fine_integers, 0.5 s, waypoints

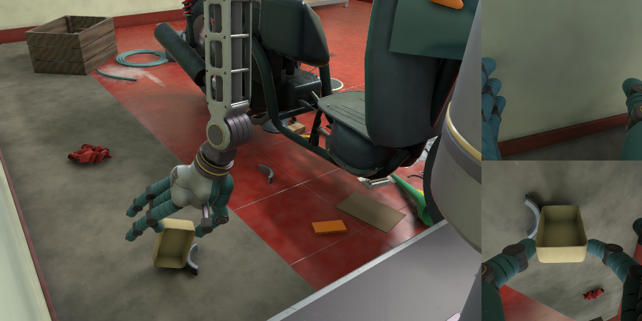R 202 -707 145, 22 -36 -90, 89 -30 34, 81, tips 0 -56 231, 37 124 232, 0 53 234, -37 125 232. L 459 182 384, 95 -26 -19, -26 -97 3, 202, tips 0 120 232, 37 -117 234, 0 -117 234, -37 -117 234. Camera 540 91 853, -47 -72 -51, -84 55 0
20206,-70706,14479,22330,15207,-325,8118,0,-5646,23147,3685,12435,23225,0,5303,23420,-3685,12489,23163,45893,18172,38380,22681,-2662,18656,20170,0,11956,23180,3685,-11692,23447,0,-11692,23447,-3685,-11692,23447

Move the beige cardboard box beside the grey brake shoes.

9205,-68839,14531,24369,11755,-1061,6637,0,-3368,22676,3685,12405,23238,0,1854,22604,-3685,12464,23174,45896,18163,38383,22672,-2656,18659,20170,0,11956,23180,3685,-11692,23447,0,-11692,23447,-3685,-11692,23447
